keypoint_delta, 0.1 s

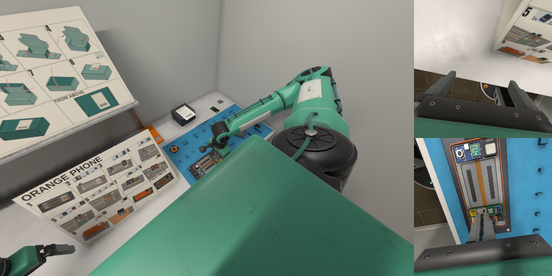R 58 654 362, -1 100 -1, -64 0 77, 5. L -456 535 -63, 0 100 0, 73 0 68, 110. Base. Head -42 53. Camera 689, 0 80 60, 100 0 0

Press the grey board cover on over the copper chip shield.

R501485512503499495499499504 L500500500 B500500500
